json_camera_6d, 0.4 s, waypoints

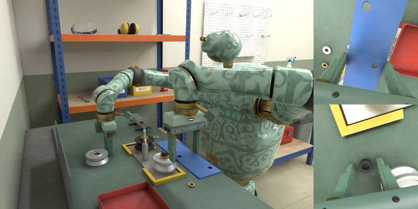R -191 175 926, 2 97 25, 41 22 -89, 40. L 76 136 639, 1 97 25, -89 12 -43, 66. Base. Camera 446, 0 -97 -26
{"right": {"position": [-0.191, 0.175, 0.926], "rotation": [0.913, -0.121, 0.390, 0.408, 0.220, -0.886], "gripper": 0.040}, "left": {"position": [0.076, 0.136, 0.639], "rotation": [0.449, 0.225, -0.865, -0.894, 0.120, -0.432], "gripper": 0.066}, "base": [0.000, 0.000, 0.000]}

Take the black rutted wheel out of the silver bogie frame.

{"right": {"position": [-0.185, 0.123, 0.913], "rotation": [0.916, -0.120, 0.383, 0.401, 0.220, -0.889], "gripper": 0.054}, "left": {"position": [0.077, 0.134, 0.639], "rotation": [0.449, 0.225, -0.865, -0.894, 0.119, -0.433], "gripper": 0.055}, "base": [0.000, 0.000, 0.000]}
